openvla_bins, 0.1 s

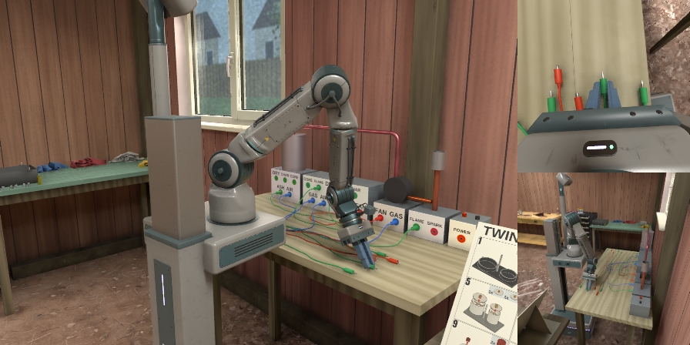R 329 272 1206, 34 92 -21, -77 14 -63, 12. Base. Camera 522, -2 -98 -19

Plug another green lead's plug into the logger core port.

128 128 128 128 128 128 0 128 128 128
